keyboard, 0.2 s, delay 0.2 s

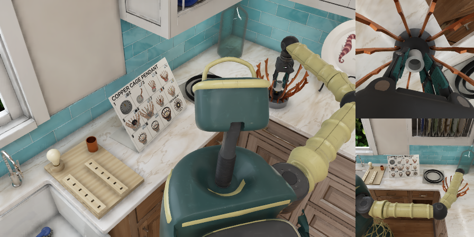R 564 1017 1442, -1 100 0, -99 -1 11, 36. Base. Camera 1143, 1 66 75, 100 -1 0

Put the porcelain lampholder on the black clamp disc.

> f1 x10
